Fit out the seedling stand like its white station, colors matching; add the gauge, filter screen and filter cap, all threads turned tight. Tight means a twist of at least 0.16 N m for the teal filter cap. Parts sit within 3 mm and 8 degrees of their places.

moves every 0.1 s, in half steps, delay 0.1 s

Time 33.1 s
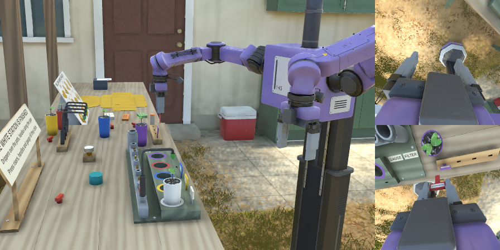C516 R474613696501600501481499598039e531545752 L575591514500600500448500586094e651508537

R545496329
R545500329
R545504329498500498500
R545506329e448452363
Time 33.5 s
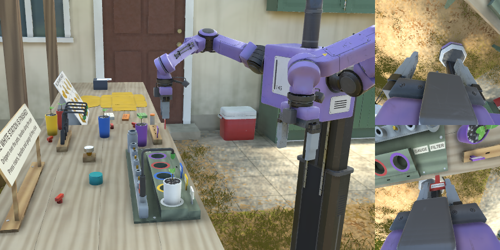C516 R481612668501600502481499598039e520532734 L575591513500600500448500586094e651508537

R543510329e455468358
R543516329498500498500e463482354
R542524331e472492349
R542542342e479512353
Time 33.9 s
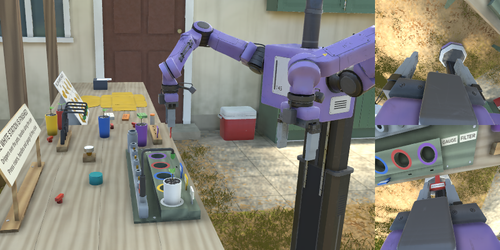C516 R488614638502600502481499598039e513527710 L575591513500600500448500586094e651508537

R537562361e485530366
R526574400e489540398
R515576440e491542432
R507560472
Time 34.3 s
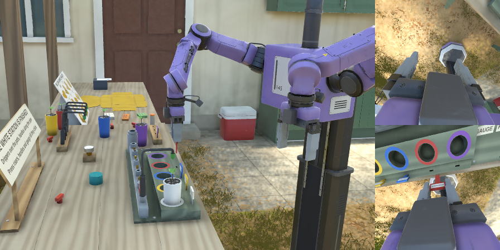C516 R493623620503600502481499598039e511532691 L575591513500600500448500586094e651508537

R502540491
R500522498
hold
hold
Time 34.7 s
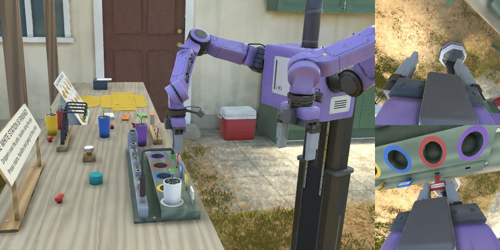C516 R494630618503600501481500598039e511535689 L575591514500600500449500586094e651508537

R500502500
R500502500
hold
hold
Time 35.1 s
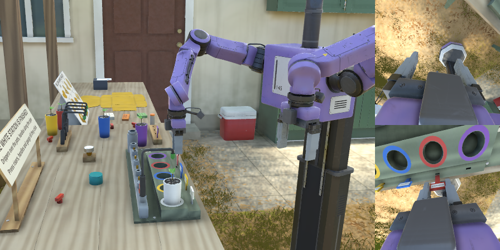C516 R494630618502600501481500598039e511535689 L575591514500600500448500586094e651508537

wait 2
R496500501
R496504501
R496508501
R498512500
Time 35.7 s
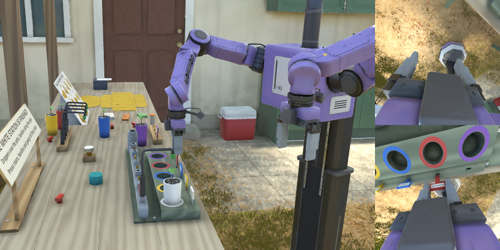C516 R493630618503600501481500598039e511536689 L575591513500600500448500586094e651508537

R500514500
R500514500
R500516500
R500516500
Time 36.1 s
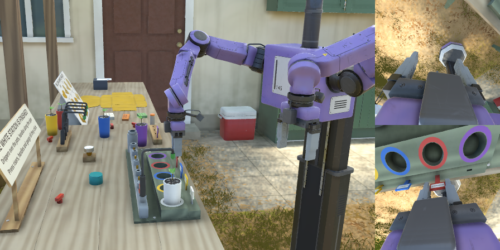C516 R493633618502600501481500598039e511537688 L575591513500600500448500586094e651508537

R500516500
R500514500
R500514500
R502514500
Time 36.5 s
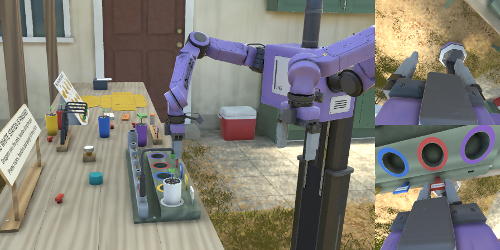C516 R493635618502600501481500598039e510538687 L575591513500600500448500586094e651508537

R502514500
R500514500
R500514502
R500510502
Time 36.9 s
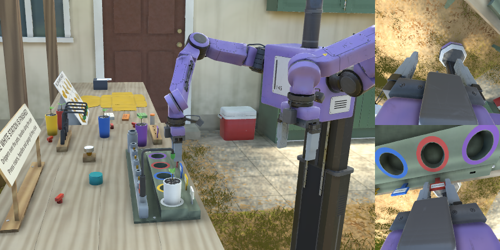C516 R493638618503600501481500598039e510539687 L575591513500600500448500586094e651508537

hold
hold
R498502500500500500500
hold
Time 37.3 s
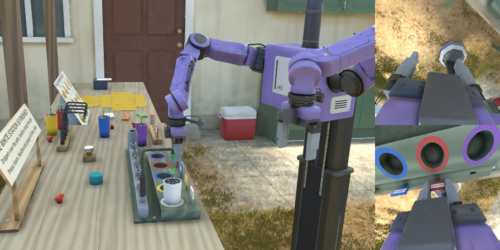C516 R493638618502600501481500598039e510539687 L575591514500600500448500586094e651508537

hold
R498502500500500500500
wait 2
R500502500500500500511
hold
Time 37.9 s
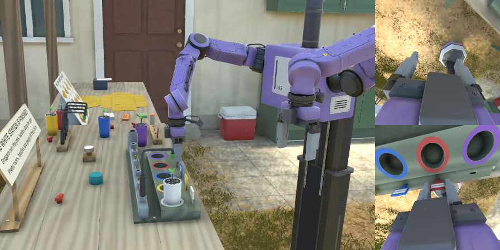C516 R493638618502600501481500598039e510539687 L575591513500600500448500586094e651508537

hold
hold
R500498502
R500482502
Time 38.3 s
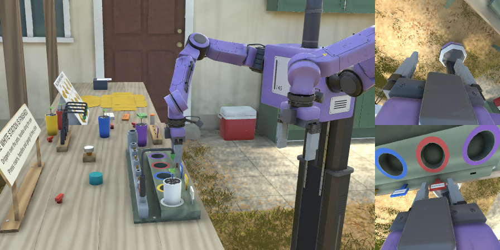C516 R493638618502600501481500598050e510539687 L575591513500600500448500586094e651508537

R498460500
R496438511
R491426530
R484428566e504460577
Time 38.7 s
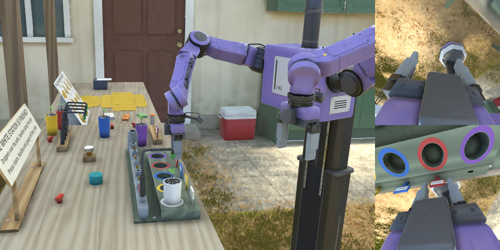C516 R493630619502600500481500598050e511534690 L575591513500600500448500586094e651508537

R473436605e506468607
R466452634e510480630
R461468650e518490639
R460480656e524504640
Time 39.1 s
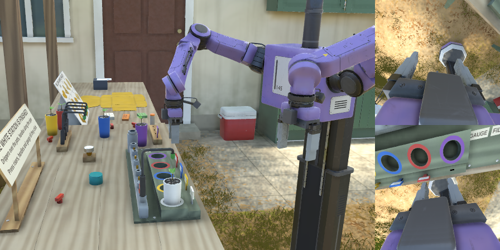C516 R488621635502600500481500598050e513529709 L575591513500600500448500586094e651509537

R460488658e532518639
R461490660502500502500
R461492660502502502497
R459492660
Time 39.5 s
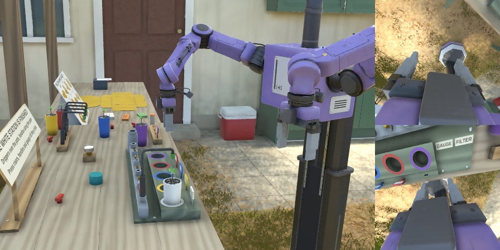C516 R482619660501600500481500598049e519532732 L575591513500600500448500586094e651508537

R459492660e562554615
R459496660500500502500e564568604
R459502660e566580593
R463516651
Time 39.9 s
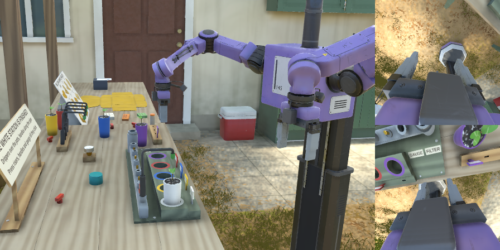C516 R475617686501600499482501598047e529542750 L575591514500600500448500586094e651508537

R466534636
R475552604
R482564568
R490558536
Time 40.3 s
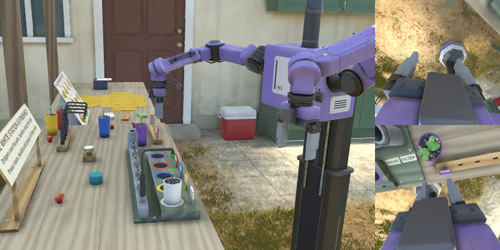C516 R469624708500600499482501598047e535552757 L575591514500600500448500586094e651508537

R497542515
R499524504
R500512500
R500506500
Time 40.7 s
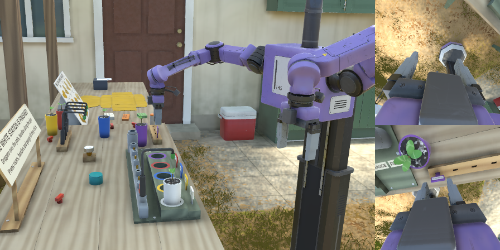C516 R468630710500600500482500598047e534551756 L575591513500600500448500586094e651508537

hold
hold
hold
R500518502
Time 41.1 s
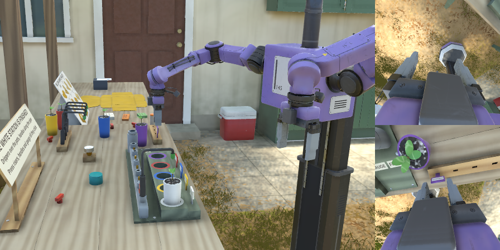C516 R468630710500600500482500598047e534551756 L575591514500600500448500586094e651508537

R500534502
R500546502
R498544502
R498532500
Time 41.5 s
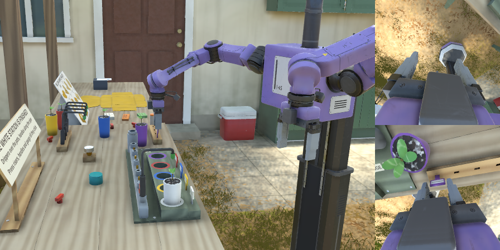C516 R468636710500600500482500598047e532550754 L575591514500600500448500586094e651508537

R500520500500498500488
hold
hold
hold
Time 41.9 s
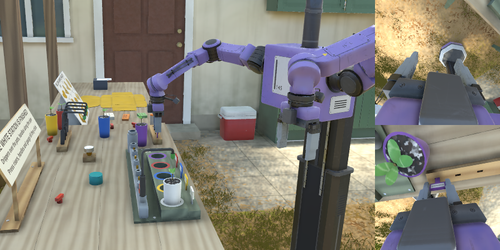C516 R468638710500600500481500598039e531549753 L575591513500600500448500586094e651508537

R500498500
R500478500500500500495
R502454500
R503430495
R505420485
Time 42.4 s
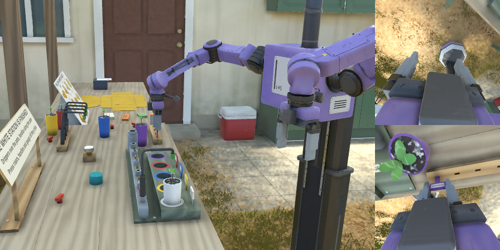C516 R468633710500600500481500598039e534551755 L575591514500600500448500586094e651508537

R512422457
R523428425
R531444393
R539460371500500498500e454438448
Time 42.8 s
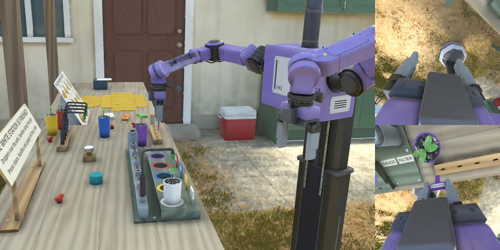C516 R471621700500600500481500598039e533547754 L575591514500600500448500586094e651508537

R545476357e444432429
R547488351e442434415
R547494349500500498500e444436407
R545496349e446444394
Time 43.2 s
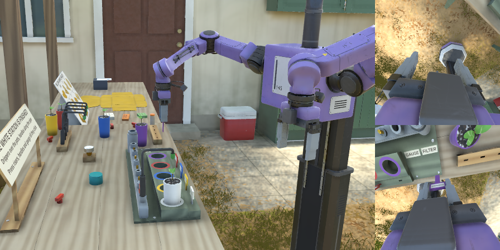C516 R479617674501600501481499598039e524536741 L575591514500600500448500586094e651508537

R545502349497500496500e448456386
R546510351e454468382
R542528366
R536544388498500498500
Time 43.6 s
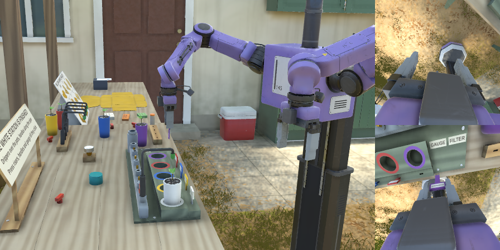C516 R486619651502600501481499598039e516529722 L575591513500600500448500586094e651508537

R526558422
R514560455
R507550480
R501534494
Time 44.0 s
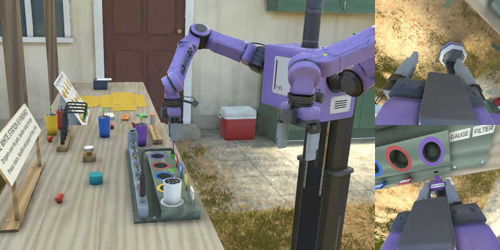C516 R489628643503600501481500598039e512531711 L575591513500600500448500586094e651508537

R500520498
R500510500
hold
R500502500
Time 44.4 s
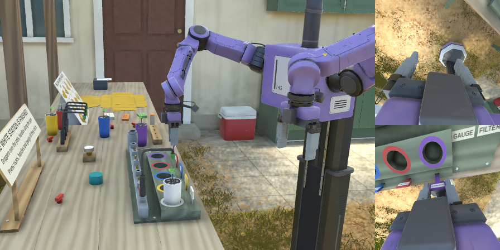C516 R489630643503600500481500598039e512532710 L575591513500600500448500586094e651508537

hold
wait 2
R498502500
R498504498
R498510498e498508500
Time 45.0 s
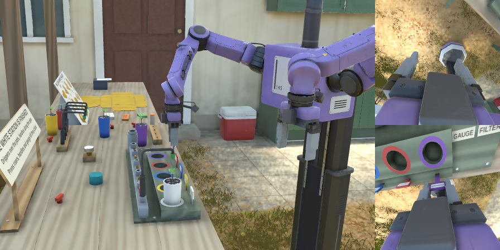C516 R489630643503600500481500598039e512532710 L575591513500600500448500586094e651508537

R500512500e496514499
R500514500
R500514502
R500516500
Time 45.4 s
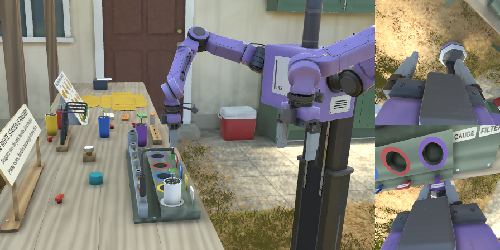C516 R489632643503600501481500598039e511534710 L575591513500600500448500586094e651508537

R500514500
R500516500
R500516500
R500516500
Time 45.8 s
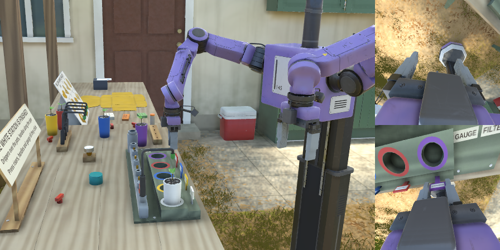C516 R489635643503600500481500598039e511535709 L575591513500600500448500586094e651508537

R500514500
R500514500
R500514500
R500514500
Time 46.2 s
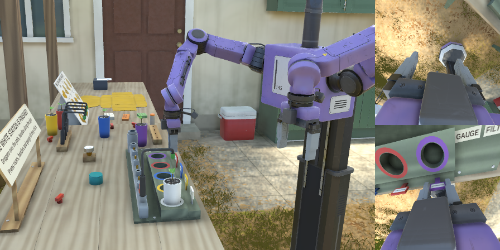C516 R489638643503600501481500598039e510536708 L575591513500600500448500586094e651508537

R500510502
hold
R500500500
hold
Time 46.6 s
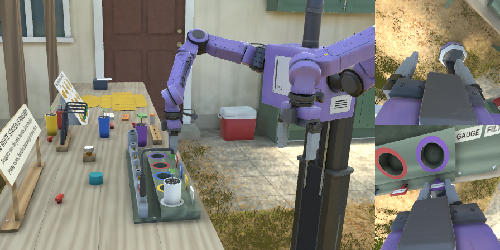C516 R489638643502600500481500598039e510536708 L575591514500600500448500586094e651508537

hold
hold
hold
hold
